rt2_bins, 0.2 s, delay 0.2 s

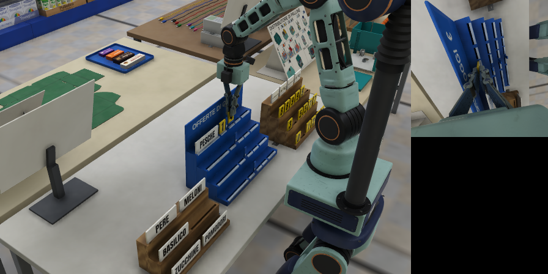R 440 -98 221, 0 0 -100, -100 1 0, 4. Base. Camera -241 1077 1049, 46 -68 -57, -83 -56 1

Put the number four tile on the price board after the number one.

0 128 128 126 128 128 128 255 128 128 128
